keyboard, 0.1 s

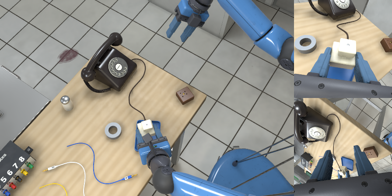R 73 912 689, -47 85 -23, 87 49 4, 47. L -31 1033 385, -24 51 83, 96 0 28, 50. Camera 1104, -3 90 44, 100 3 0

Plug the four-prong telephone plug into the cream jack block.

L> f5 s1 x10
